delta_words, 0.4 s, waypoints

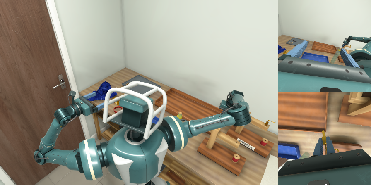R 576 901 911, -4 98 19, 90 12 -43, 13. L -214 618 760, 71 7 70, 70 -6 -71, 110. Base. Camera 1944, -1 61 80, 100 1 0

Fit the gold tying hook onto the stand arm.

R right 10 up 36 near 114 tipnear 22 cw 5 tipleft 12 close 13 L right 0 B500500500
